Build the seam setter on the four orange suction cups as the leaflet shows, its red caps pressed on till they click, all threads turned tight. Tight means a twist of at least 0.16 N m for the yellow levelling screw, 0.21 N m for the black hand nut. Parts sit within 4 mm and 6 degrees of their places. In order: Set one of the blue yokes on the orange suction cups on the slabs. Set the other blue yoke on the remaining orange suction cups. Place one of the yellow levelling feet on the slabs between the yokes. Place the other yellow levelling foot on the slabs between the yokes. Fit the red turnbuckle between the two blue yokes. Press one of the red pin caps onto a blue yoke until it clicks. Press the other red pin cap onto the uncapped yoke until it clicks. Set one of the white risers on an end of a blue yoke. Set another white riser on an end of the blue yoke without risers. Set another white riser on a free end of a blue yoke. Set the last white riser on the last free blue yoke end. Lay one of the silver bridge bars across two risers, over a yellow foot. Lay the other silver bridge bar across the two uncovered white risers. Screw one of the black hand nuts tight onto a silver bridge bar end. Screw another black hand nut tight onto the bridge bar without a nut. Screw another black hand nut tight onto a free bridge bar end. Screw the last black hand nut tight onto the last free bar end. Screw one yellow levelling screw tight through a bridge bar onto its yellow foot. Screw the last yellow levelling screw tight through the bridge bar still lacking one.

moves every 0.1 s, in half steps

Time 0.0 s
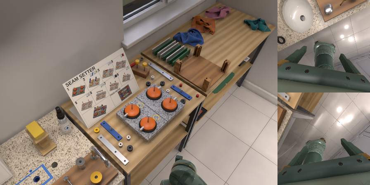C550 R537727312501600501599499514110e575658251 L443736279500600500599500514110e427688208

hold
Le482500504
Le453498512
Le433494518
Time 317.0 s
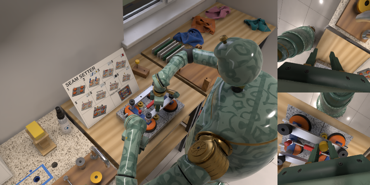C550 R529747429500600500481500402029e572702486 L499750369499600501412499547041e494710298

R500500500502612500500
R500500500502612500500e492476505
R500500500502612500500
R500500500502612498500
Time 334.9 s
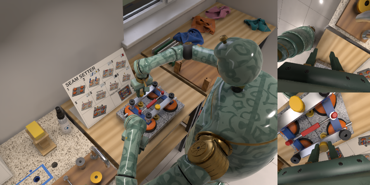C550 R507746450499600501409499459028e570697487 L499750369499600501412499547041e495710298

R500498500500616500500
R500498500500618500500
R502498500500616500500e496482504
R502498500500616500500
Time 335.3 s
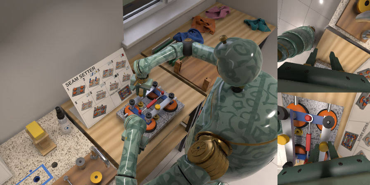C550 R507746450499600501411499545028e569692488 L499750369499600501412499547041e495710298

R502498500500616500500
R502498500500616500500
R502498500500616500500
R502498500500616500500
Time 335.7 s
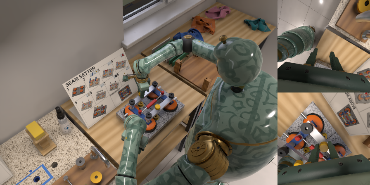C550 R507746450499600501477499597028e568687489 L499750369499600501412499547041e494710298

R502498500500616500500
R502498500500616500500e498484502
R502498500500616500500
R502498500500616500500
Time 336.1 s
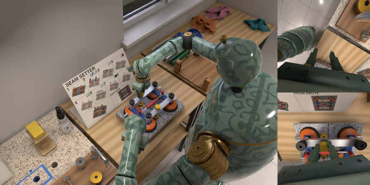C550 R507747450500600501561500580028e567682489 L499750369499600501412499547041e494710298

R502498500500616500500
R502498500500616500500
R502498500500612500500
R502498500500594502500
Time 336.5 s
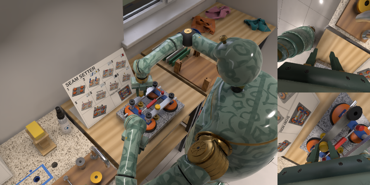C550 R507747450500600501600500508028e566677489 L499750369499600501412499547041e494710298

R502498500500570500500
R500498500500540500500
hold
hold
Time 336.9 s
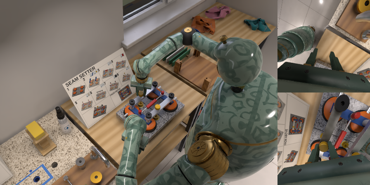C550 R507747450500600501599500483028e566675489 L499750369499600501412499547041e494710298

hold
hold
R500498500500500500510
hold
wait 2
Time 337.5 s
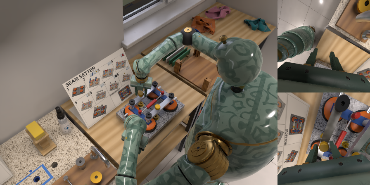C550 R507746450500600500599500483038e566675489 L499750369499600501412499547041e494710298

R502500498500484502500
R502500498500460502500
R502500500500432500500
R500500500500404500500
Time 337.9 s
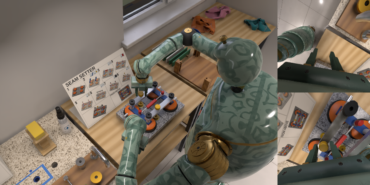C550 R507747450499600500599501512038e566677489 L499750369499600501412499547041e494710298

R500500502500388500500
R502498500500386500500
R502498500500384500500e504528500
R500500498502384500500
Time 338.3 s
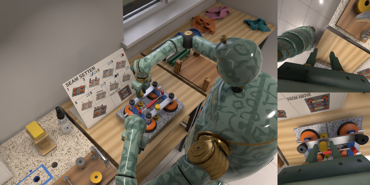C550 R507746450499600500556500583038e568682490 L499750369499600501412499547041e494710298

R500500500502384500500
R500498498500384500500
R502500500500384500500
R502500500500384500500
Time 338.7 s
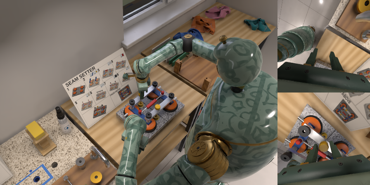C550 R507747450499600501472499596038e568687489 L499750369499600501412499547041e494710298

R500500500500384500500
R500500498500384500500
R502498498500384500500
R502498500500384500500e505528493
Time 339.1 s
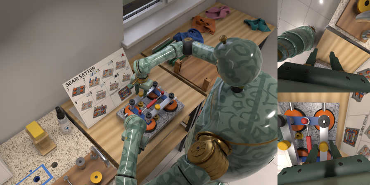C550 R507746450500600500408500540038e569691488 L499750369499600501412499547041e494710298

R502500500500384500500
R500500500500384502500
R500500500500384502500
R500500500500384500500
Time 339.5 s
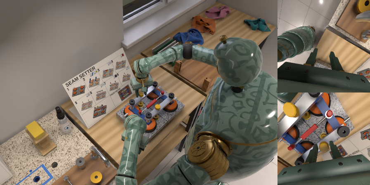C550 R507746450499600500411499455038e570697487 L499750369499600501412499547041e494710298

R500500500500386500500
R500498498500384502500
R502500498500384502500
R502500500500384500500e503526488
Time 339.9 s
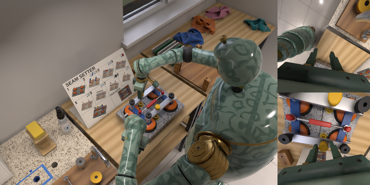C550 R507746450499600500477500403038e570701485 L499750369499600501412499547041e494710298

R502500500500396500500
R500498500500416500500
R500498500502444502478
R500500500500476502500
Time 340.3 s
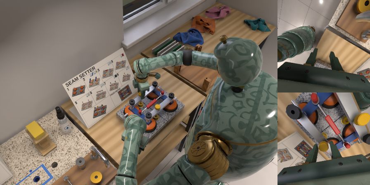C550 R507746450499600501539501408034e570705483 L499750369499600501412499547041e495710298

R502500500
hold
R502500500500516498500
R502500500500540500500
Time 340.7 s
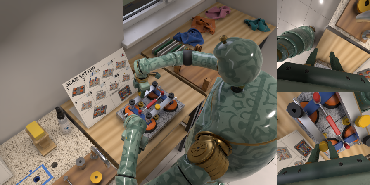C550 R507746450499600501537501407028e570704483 L499750369499600501412499547041e495710298

R502500500500570500500
R502500500500596500500e499486506
R502500500500612500500
R502500500500616500500
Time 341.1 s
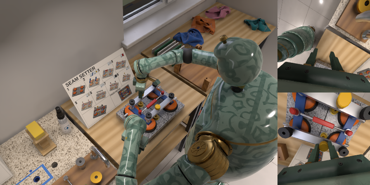C550 R507746450499600501472500404028e570701485 L499750369499600501412499547041e495710298

R502500500500616500500
R502500500500616500500
R502500500500616500500
R502500500500616500500
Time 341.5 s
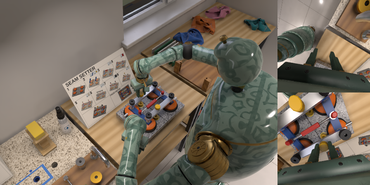C550 R507746450499600501408500460028e570696487 L499750369499600501412499547041e495710298

R502500500500616500500e498486504
R502500500498616500500
R502500500498616500500
R502500500500618500500
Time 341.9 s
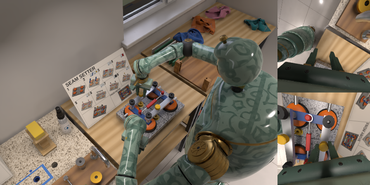C550 R507747450499600501411499545028e569692488 L499750369499600501412499547041e495710298

R500500500500616500500
R500500500500616500500
R500500500500616500500
R500500500500616500500
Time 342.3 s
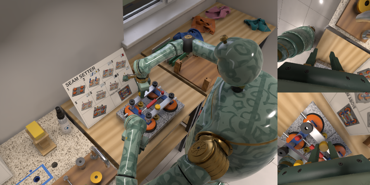C550 R507747450499600501477499597028e568686489 L499750369499600501412499547041e495710298

R500500500500616500500
R500500500500616500500
R500500500500616500500e498484502
R500500500500616500500
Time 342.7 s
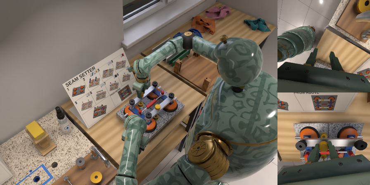C550 R507747450499600501560500580028e567682489 L499750369499600501412499547041e495710298

R500500500500616500500
R500500500500616500500
R500500500500604500500
R500500502500584500500
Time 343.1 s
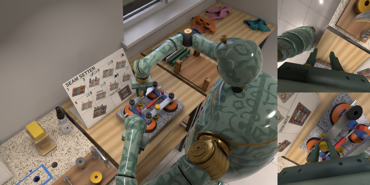C550 R507747450500600501600500508028e566677489 L499750369499600501412499547041e494710298

R500500502500554500500
R500500502500524500500
hold
hold
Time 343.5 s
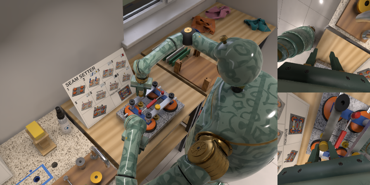C550 R507747450500600501599501483028e566675489 L499750369499600501412499547041e494710298

R500500500500500500510
hold
hold
hold
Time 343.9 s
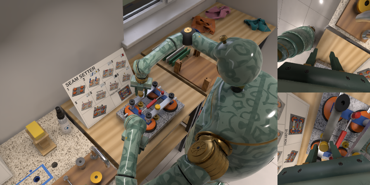C550 R507747450500600501599501483038e566675489 L499750369499600501412499547041e494710298

R502498500500494500500
R502498500500472500500
R502500500500446500500
R500500500500416500500
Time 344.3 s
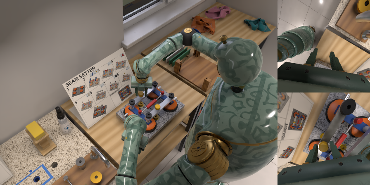C550 R507747450500600501600500504038e566676489 L499750369499600501412499547041e494710298

R500498500500394500500
R502500500500386500500
R502500500500386500500
R502500500500384500500
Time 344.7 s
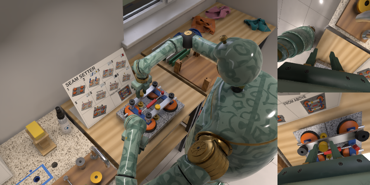C550 R507747450500600501565500576038e567681489 L499750369499600501412499547041e495710298

R500498498500384500500e506530499
R500498498500384500500
R500500500500384500500
R500500500500384500500
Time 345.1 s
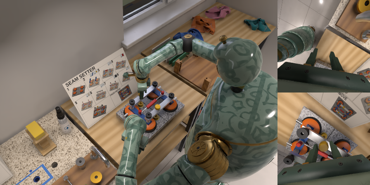C550 R507747450500600500483500599038e568687489 L499750369499600501412499547041e494710298

R502500500500384500500
R502500498500384500500
R500500498500384502500
R500500500500384502500
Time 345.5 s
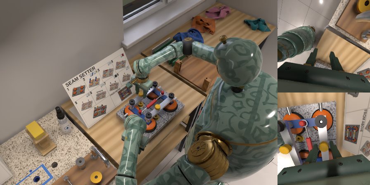C550 R507747450499600500413499550038e569691488 L499750369499600501412499547041e494710298

R502500500500384500500
R500498500502384500500
R500500500502384500500
R502500500500384500500e505528491
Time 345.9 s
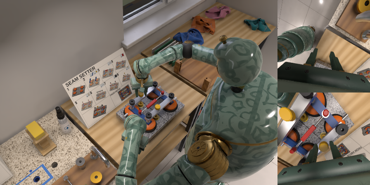C550 R507747450500600501406500465038e569695487 L499750369499600501412499547041e494710298

R502500500500384500500
R500498500500384502500
R500498498500384500500
R502500498500384500500
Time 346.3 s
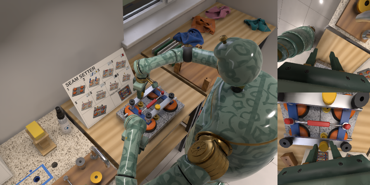C550 R507747450500600501467501406038e570701485 L499750369499600501412499547041e494710298

R502500500500388500500
R500500500500406500500e503522490
R500500500500430500478
R500500500500462500500
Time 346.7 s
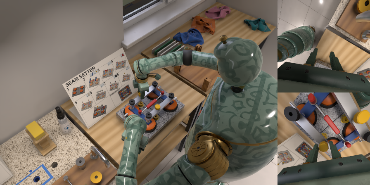C550 R507747450500600501536501407029e570705483 L499750369499600501412499547041e494710298

hold
hold
R502498498500504500500
R502498498500526500500
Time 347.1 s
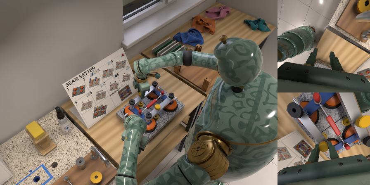C550 R507747450500600501540501408029e570705483 L499750369499600501412499547041e494710298

R502498498500554500500
R502498500500584500500
R502498500500606500500
R502498500500616500500e499482508
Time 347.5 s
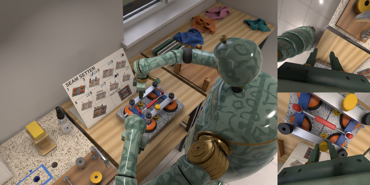C550 R507747450499600501482500402029e570701485 L499750369499600501412499547041e494710298

R502498500500616500500
R502498500500614500500
R502498500500616500500
R502498500500618500500
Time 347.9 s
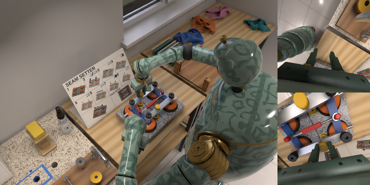C550 R507747450499600500419500441029e570697487 L499750369499600501412499547041e495710298

R502498500500616500500
R502498500500616500500e496484504
R502498500500616500500
R502498500500616500500
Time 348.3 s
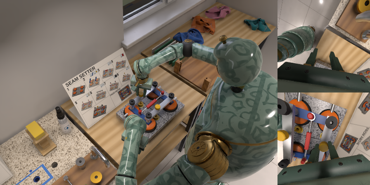C550 R507747450499600501406499535029e569692488 L499750369499600501412499547041e494710298

R502498500500616500500
R502498500500616500500
R502498500500616500500
R502498500500616500500
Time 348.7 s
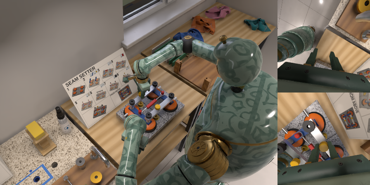C550 R507747450499600501467499594029e568687489 L499750369499600501412499547041e494710298

R502498500500616500500
R502498500500616500500
R502498500500616500500e498484500
R502498500500616500500
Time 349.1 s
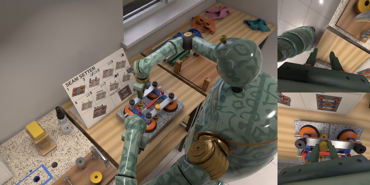C550 R507747450499600501551500586029e567683489 L499750369499600501412499547041e495710298

R502498500500616500500
R502498500500616500500
R500498500500612500500
R500498500500594500500
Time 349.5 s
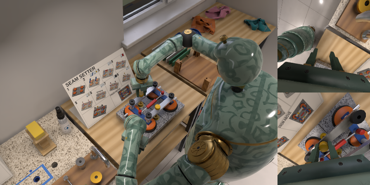C550 R507747450500600501599500517029e566678489 L499750369499600501412499547041e495710298

R500498500500572500500
R500498500500540500500
hold
hold
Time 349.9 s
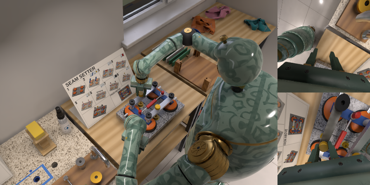C550 R507747450500600501599500483029e566675489 L499750369499600501412499547041e495710298

hold
hold
R500498500500500500510
hold
hold
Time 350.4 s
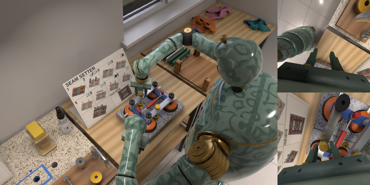C550 R507747450500600501599500483039e566675489 L499750369499600501412499547041e495710298

R502500500
R502500500500484500500
R502500500500460500500
R502498500500430500500
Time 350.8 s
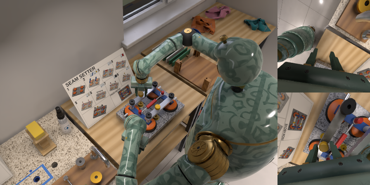C550 R507747450500600501600500504039e566676489 L499750369499600501412499547041e495710298

R502498500500404500500
R502500500500390500500
R500500500500384500500
R500500498500384500500
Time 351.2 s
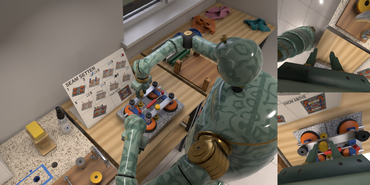C550 R507747450499600501564500577039e567681489 L499750369499600501412499547041e495710298

R500500500500384500500
R502500500500384500500e506530499
R502500500500384500500
R500500500500384500500
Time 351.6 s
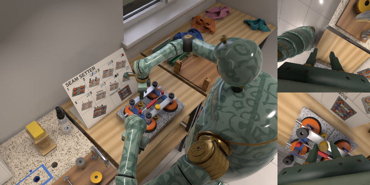C550 R507747450499600500483499598039e568686489 L499750369499600501412499547041e495710298

R500498500500384500500
R502500498500384500500
R502500498500384500500
R500500498500386500500
